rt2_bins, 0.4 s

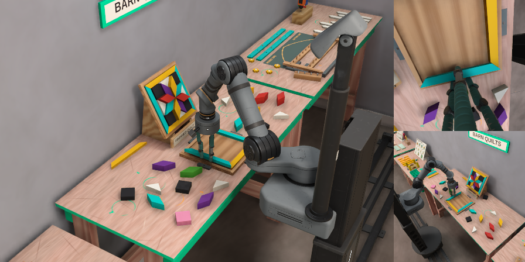R 512 -92 44, 0 -4 -100, -87 -50 2, 35. Base. Camera -412 1478 1377, 44 -71 -55, -85 -53 0

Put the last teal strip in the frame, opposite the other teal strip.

0 127 129 121 128 128 128 196 128 128 128
